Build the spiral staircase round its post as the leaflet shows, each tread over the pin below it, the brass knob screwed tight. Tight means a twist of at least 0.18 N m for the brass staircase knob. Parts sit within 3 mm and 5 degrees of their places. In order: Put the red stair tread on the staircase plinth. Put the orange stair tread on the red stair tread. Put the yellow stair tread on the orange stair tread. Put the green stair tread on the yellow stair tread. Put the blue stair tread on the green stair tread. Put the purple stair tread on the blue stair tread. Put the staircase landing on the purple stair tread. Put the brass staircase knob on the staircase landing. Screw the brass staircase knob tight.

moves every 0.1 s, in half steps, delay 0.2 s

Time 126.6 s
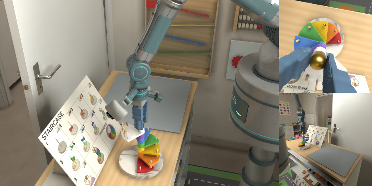C534 R500714505501600499451500413027e550570517

R497506518502618500500
R501506518502618500500
R502506518502618500500
R507506517502618500500
R509506517502618498500
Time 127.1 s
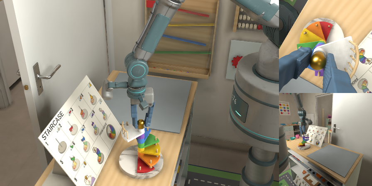C534 R499714509500600499400500505027e549570519

R513506515502618498500
R513506511502610498500
R509506507502568498500
R506506504502524498500
hold
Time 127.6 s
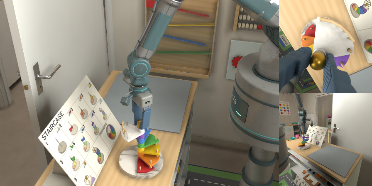C534 R501714511500600499454501589027e550569520

hold
R504504502502500500518
hold
R504504502
hold
